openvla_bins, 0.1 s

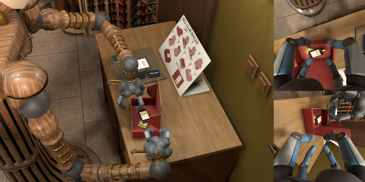R 95 220 1600, 0 -35 94, 70 -67 -25, 45, tips 0 -33 179, 33 0 178, 0 32 179, -33 0 179. L -29 57 1776, 2 64 76, -67 -56 49, 83, tips 0 52 179, 51 0 179, 0 -51 179, -51 -1 179. Base. Camera 2329, 0 -64 -77

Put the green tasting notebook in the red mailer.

128 128 128 128 128 128 59 128 128 128 128 128 128 128 128 128 128 128 128 127 114 139 127 137 139 109 128 128 128 128 128 128 128 128 128 128 128 128 128 128 128
